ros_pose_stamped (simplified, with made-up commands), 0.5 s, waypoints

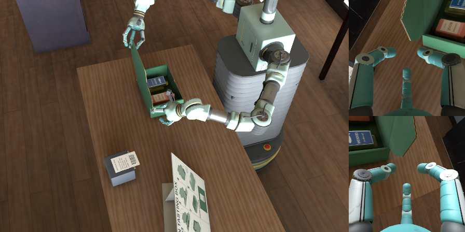R 668 -227 173, 44 62 -64, 79 -61 -5, 46, tips 0 -31 147, 27 15 146, -27 15 147. L 645 257 175, 49 -58 -65, -67 -73 15, 46, tips 0 31 147, 27 -16 147, -27 -15 147. Base. Camera 906 1322 1586, -18 -58 -80, -96 29 1
right_pose: {position: {x: 0.6675, y: -0.2274, z: 0.1726}, orientation: {x: -0.819, y: -0.389, z: -0.367, w: 0.207}}
right_gripper: {position: 0.0458}
right_thumb: {thumb_x: 0.0000, thumb_y: -0.0310, thumb_z: 0.1468}
right_index: {index_x: 0.0266, index_y: 0.0154, index_z: 0.1464}
right_middle: {middle_x: -0.0269, middle_y: 0.0154, middle_z: 0.1467}
left_pose: {position: {x: 0.6453, y: 0.2572, z: 0.1745}, orientation: {x: 0.857, y: -0.301, z: 0.359, w: 0.214}}
left_gripper: {position: 0.0461}
left_thumb: {thumb_x: 0.0000, thumb_y: 0.0313, thumb_z: 0.1468}
left_index: {index_x: 0.0269, index_y: -0.0155, index_z: 0.1468}
left_middle: {middle_x: -0.0267, middle_y: -0.0153, middle_z: 0.1468}
base: {forward: 0.0000, left: 0.0000, turn_left: 0.000}

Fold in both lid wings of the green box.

right_pose: {position: {x: 0.6810, y: -0.2279, z: 0.1721}, orientation: {x: -0.810, y: -0.397, z: -0.378, w: 0.210}}
right_gripper: {position: 0.0462}
right_thumb: {thumb_x: 0.0000, thumb_y: -0.0313, thumb_z: 0.1468}
right_index: {index_x: 0.0269, index_y: 0.0152, index_z: 0.1467}
right_middle: {middle_x: -0.0267, middle_y: 0.0158, middle_z: 0.1470}
left_pose: {position: {x: 0.6630, y: 0.2595, z: 0.1744}, orientation: {x: 0.823, y: -0.368, z: 0.387, w: 0.195}}
left_gripper: {position: 0.0465}
left_thumb: {thumb_x: 0.0000, thumb_y: 0.0310, thumb_z: 0.1470}
left_index: {index_x: 0.0267, index_y: -0.0160, index_z: 0.1470}
left_middle: {middle_x: -0.0271, middle_y: -0.0154, middle_z: 0.1469}
base: {forward: 0.0001, left: 0.0000, turn_left: 0.000}
